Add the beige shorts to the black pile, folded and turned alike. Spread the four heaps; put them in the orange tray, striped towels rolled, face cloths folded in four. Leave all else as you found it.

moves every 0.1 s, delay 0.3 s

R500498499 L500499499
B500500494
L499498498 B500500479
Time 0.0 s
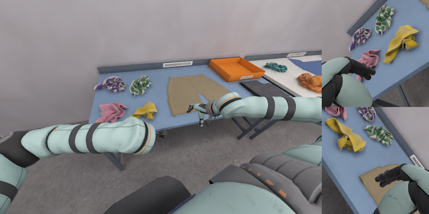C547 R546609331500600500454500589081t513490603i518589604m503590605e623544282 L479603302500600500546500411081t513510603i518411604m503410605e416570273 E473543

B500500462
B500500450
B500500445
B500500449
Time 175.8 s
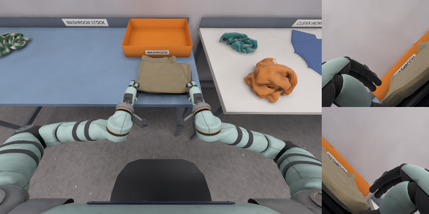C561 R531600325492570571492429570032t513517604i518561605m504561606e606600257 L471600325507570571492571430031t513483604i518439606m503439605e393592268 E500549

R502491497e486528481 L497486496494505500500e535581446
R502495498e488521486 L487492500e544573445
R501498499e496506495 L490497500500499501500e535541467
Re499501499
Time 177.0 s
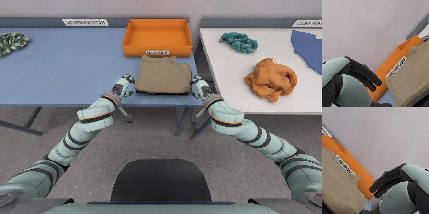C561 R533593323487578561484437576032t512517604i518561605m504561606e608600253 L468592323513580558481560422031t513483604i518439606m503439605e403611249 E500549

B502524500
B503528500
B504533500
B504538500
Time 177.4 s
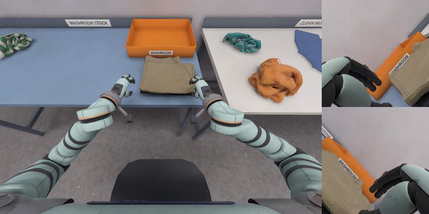C561 R533593323487578561484438576032t512517604i518561605m504561606e609600253 L468592323513580558481560422031t513483604i518439606m503439605e404611249 E500549

B504542500
B504546501
B505550501
B506553500
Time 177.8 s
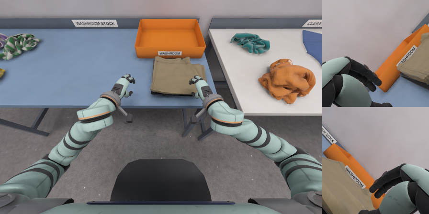C561 R533594323487578561484437576032t512517604i518561605m504561606e610600253 L468592323513580558481560422031t513483604i518439606m503439605e405611249 E500549

B506557500
B506560501
B506562501
B506564500
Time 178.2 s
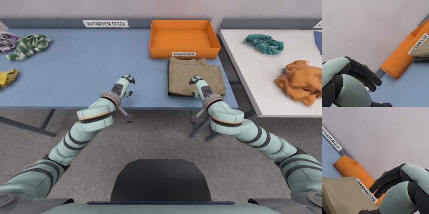C561 R533593323487578561484437576032t512517604i518561605m504561606e611600253 L468592323513580558481560422031t513483604i518439606m503439605e406611249 E500549

B507567500
B507569500
B507570501
B507571501
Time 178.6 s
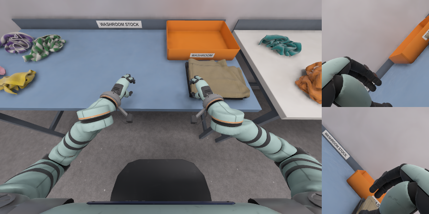C561 R533593323487578561484437576032t512517604i518561605m504561606e612600253 L468591323513580558481560422031t513483604i518439606m503439605e407611249 E500549

B507572500
B507573500
B507573501
B508572501
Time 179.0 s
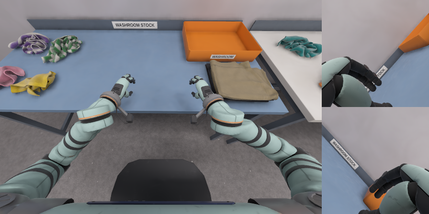C561 R533593323487578561483437576032t512517604i518561605m504561606e612600253 L468592323513580558481560422031t513483604i518439606m503439605e407611249 E500549

B508572500
B507571500
B507569500
B507568501
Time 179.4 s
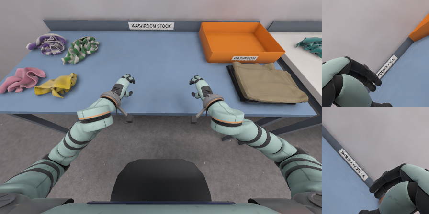C561 R534593323487578561483437576032t512517604i518561605m504561606e612600253 L468592323513580558481560422031t513483604i518439606m503439605e407611249 E500549

B506566501
B506564500
B506561500
B506559500
